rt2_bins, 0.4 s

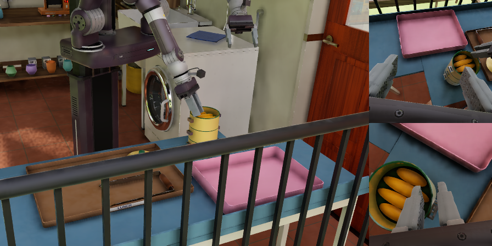R 534 -56 191, 48 15 -87, 29 -96 0, 23. L 531 207 407, 57 -51 -64, -70 -71 -6, 94. Base. Camera 1448 -1245 851, -57 70 -43, 76 65 6

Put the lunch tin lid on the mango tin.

0 99 102 148 126 130 95 137 128 128 128 128 128 128 0 128 128 128
